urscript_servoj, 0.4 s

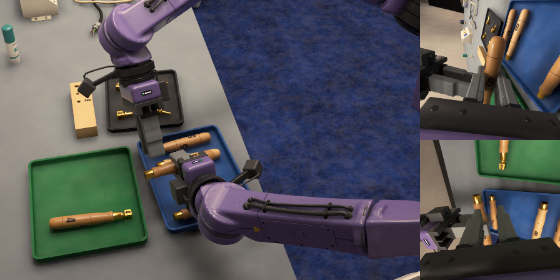R joints 121 32 37 62 4 -83 -152, 628 -238 139, 1 47 -88, -1 -88 -47, 26. L joints 91 -1 67 50 18 -47 9, 591 -203 114, -1 -94 -34, 0 34 -94, 21. Torso joints 687. Camera 901 636 976, -30 -68 -67, -91 41 -1
servoj([2.1070, 0.5595, 0.6475, 1.0894, 0.0638, -1.4562, -2.6537]) # right
rq_move(185) # right
servoj([1.5873, -0.0145, 1.1643, 0.8781, 0.3129, -0.8159, 0.1600]) # left
rq_move(199) # left
set_torso([0.687])

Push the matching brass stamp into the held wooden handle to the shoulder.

servoj([2.2476, 0.7340, 0.4818, 1.2335, -0.1279, -1.4363, -2.6887]) # right
servoj([1.5293, -0.0057, 1.2372, 0.9577, 0.3494, -0.9703, 0.0824]) # left
rq_move(255) # left
